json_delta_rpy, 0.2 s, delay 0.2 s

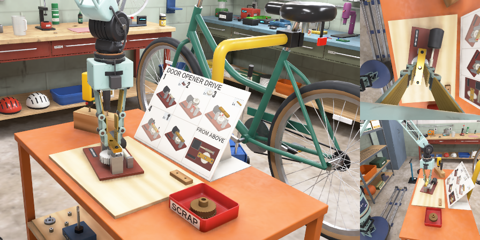R 752 292 970, 0 0 -100, 97 -22 0, 26. Camera 167 -768 1474, 59 73 -35, 79 -62 4

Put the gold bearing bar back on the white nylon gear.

{"arm": {"position": {"x": -0.1, "y": 0.2, "z": -5.2}, "grip": 0.00}}
